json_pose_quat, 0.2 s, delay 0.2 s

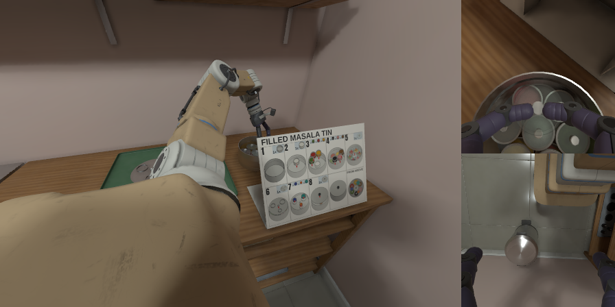R 274 -212 125, 0 0 -100, 0 100 0, 126, tips 0 -74 146, 0 74 147. L 377 639 126, 34 -36 -87, -71 -70 1, 8, tips 0 13 129, 0 -12 130. Base. Head 75 35. Camera 46 87 501, 22 78 -58, 96 -27 0
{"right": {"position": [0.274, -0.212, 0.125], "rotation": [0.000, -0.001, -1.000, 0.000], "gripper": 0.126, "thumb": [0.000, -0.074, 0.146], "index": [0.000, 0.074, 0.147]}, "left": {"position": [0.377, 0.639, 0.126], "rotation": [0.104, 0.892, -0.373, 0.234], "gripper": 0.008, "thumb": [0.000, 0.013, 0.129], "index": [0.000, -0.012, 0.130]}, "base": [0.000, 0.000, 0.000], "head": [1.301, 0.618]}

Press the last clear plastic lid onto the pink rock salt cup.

{"right": {"rotation": [0.001, -0.001, -1.000, 0.000]}, "left": {"position": [0.402, 0.644, 0.125], "rotation": [0.095, 0.899, -0.355, 0.239], "gripper": 0.000, "thumb": [0.000, 0.010, 0.127], "index": [0.000, -0.005, 0.126]}, "head": [1.299, 0.619]}
